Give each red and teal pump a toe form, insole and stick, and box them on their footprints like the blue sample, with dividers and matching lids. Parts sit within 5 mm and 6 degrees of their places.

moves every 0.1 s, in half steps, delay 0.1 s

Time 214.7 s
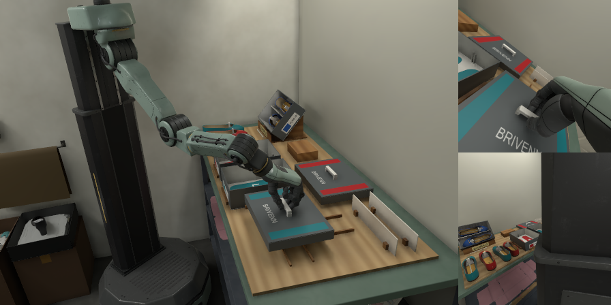C525 R533665494504600501598496519009t520542649i531569650m509570650r487551568e444612547

R499516496
hold
hold
Rt503520494r500501500
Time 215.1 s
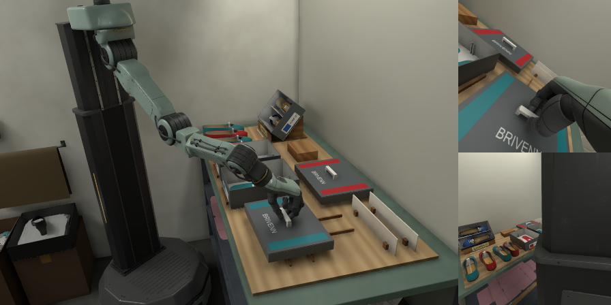C525 R532670492504600501598496518009t520542649i531569650m509570650r487551568e444611546

R500502500
R500510500500504498500
R500514502
R500514502
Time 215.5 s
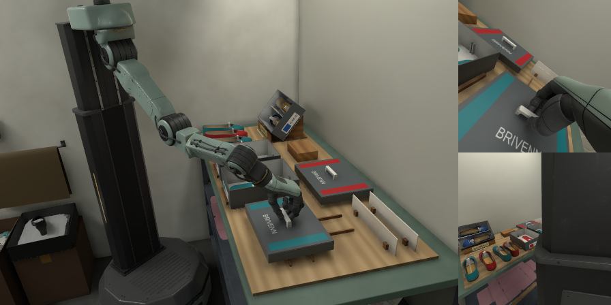C525 R532671492504600501598496517009t520542649i531569650m509570650r487552568e444612546

R500510500498502500500
R500506500
hold
hold
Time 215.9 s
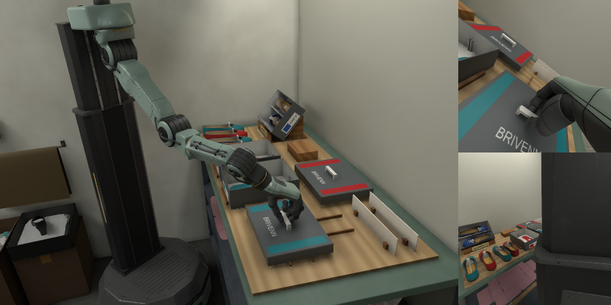C525 R532673492504600500599496516009t520542649i531569650m509570650r487552568e444612547

Rt502512496i499494498m499494497
Rt500502500i500499500m500499500
Rt500499500i500501500m500501500
hold
Rt500500499i500501500m500501500
Rt500499500i500501500m500501500
Rt500496500i500504500m500504500
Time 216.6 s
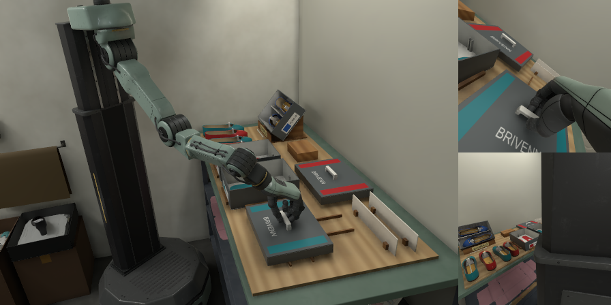C525 R532673492504600500599496516013t520540649i531571650m509572650r487552568e444613547

Rt500492500i500507500m500507500r500498505
R500500500t500494500r500499506
Rt500497500r500499506
Rr500499506
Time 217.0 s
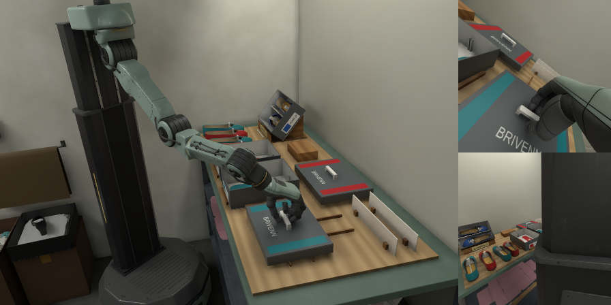C525 R532673492504600500599496516027t519533649i531578650m509579650r487550574e444613547

Rr500498505
R500494500t500501500m499500500r500499504
R500484500
R500474500
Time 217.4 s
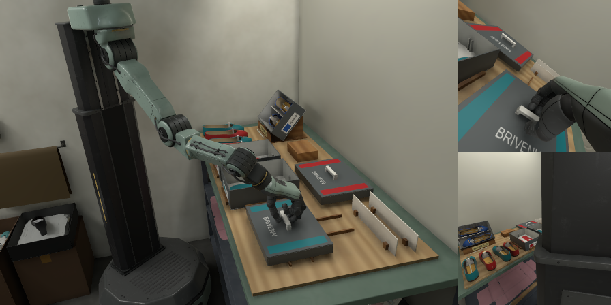C525 R532672492504600500599496516027t519533649i531578650m508579650r487548579e444613547

R500470500
R500476500
R498488500
hold
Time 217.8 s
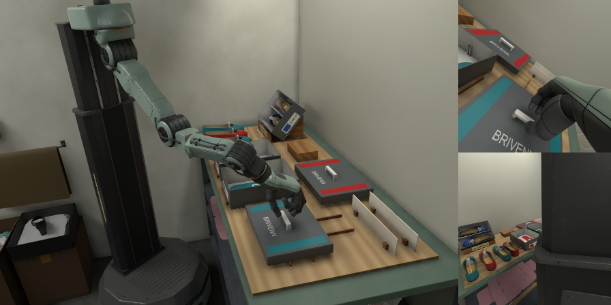C525 R532667492505600499599496516026t519534649i531578650m508579650r487549579e444613547

R500500500
hold
Rt502501500i500503500
Rt528513498i501521501m501512503r500499505
Rt553535485i503554493m501541505r499504532
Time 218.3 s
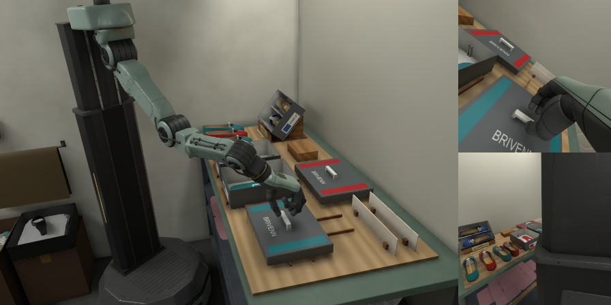C525 R532667492504600500599496516027t522535649i531581651m508579650r487548580e443613547

Rt556555466i503574477m499577491r495547562
Rt529565451i501560472m497583472r491610540
Rt495557454i500532479m497553473r493615499
Rt485534472i500512490r497572472
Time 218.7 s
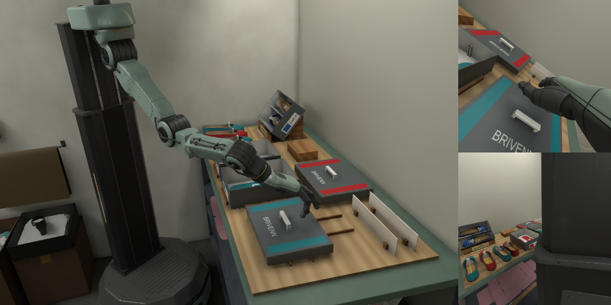C525 R532667492504600500599496516041t582609600i534663625m506675631r478649636e443613547

Rt490514488i500504496
Rt496499503i501495505m500480514r500499501
Rt494488515i502482515m500422523r502456525
Rt486479521i503476518m501380484r506395512
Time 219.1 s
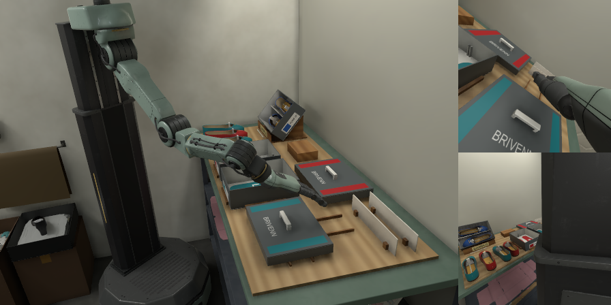C525 R532667492504600500599496516015t569618596i536659629m506645648r478657631e443613547

Rt476478516i502475515m501402433r508385456
Rt478484509i501483509m501456432r507430427
Rt487494501i500490504
Rt495496501m500501491
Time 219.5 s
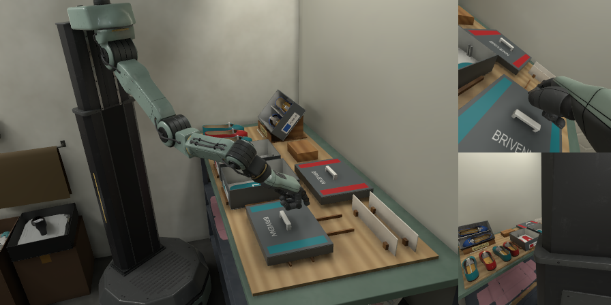C525 R532667492504600500599496516000t543597612i538633645m507548581r487545575e443613547

Rt499496503m500500496r500500496
R501498506500498500500t500496502
R504492516501492504500m500500499
R509484533499484508500t499500499
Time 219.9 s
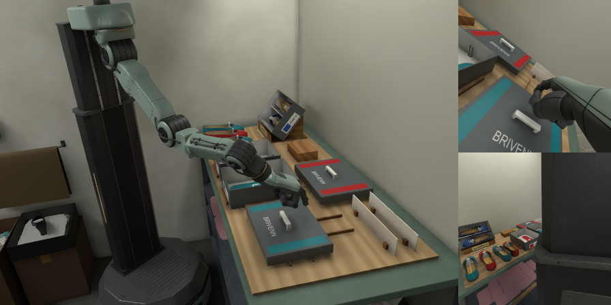C525 R532666494503600500598497518000t542593614i537631645m507548577r487545571e444612547

R514474554496476513500
R520470576493466519500
R524468589491460524500
R527468599489456524500
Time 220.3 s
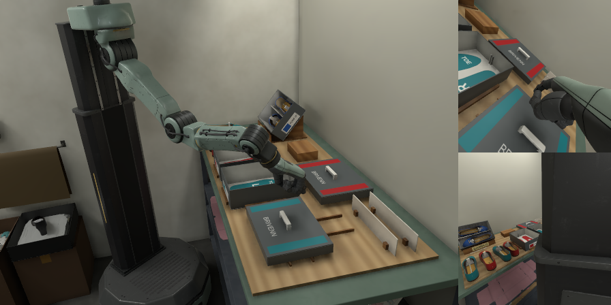C525 R535661506493600495592508537000t541593613i537631645m507548577r487545571e449611550

R526470603487454522500
R524472606487454522500
R524478606485454522500
R524480606483454521500
